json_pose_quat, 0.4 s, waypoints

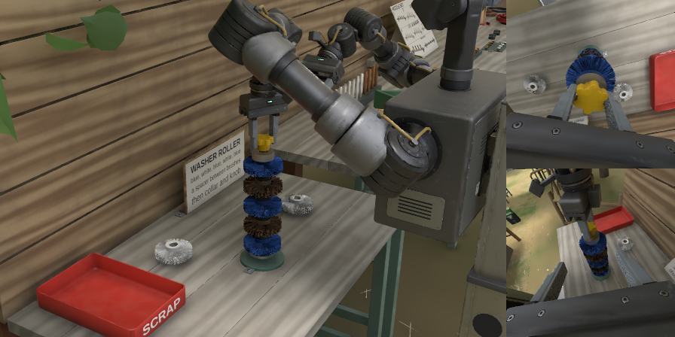R 461 -87 420, 8 84 -53, 100 -9 0, 80. L 476 78 342, 0 0 -100, 41 91 0, 44. Camera -326 1299 914, 51 -76 -41, -83 -56 0
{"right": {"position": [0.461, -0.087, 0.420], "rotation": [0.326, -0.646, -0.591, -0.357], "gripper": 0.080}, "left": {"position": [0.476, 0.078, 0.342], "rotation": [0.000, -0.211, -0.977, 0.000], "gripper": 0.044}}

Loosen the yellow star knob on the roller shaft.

{"left": {"gripper": 0.060}}
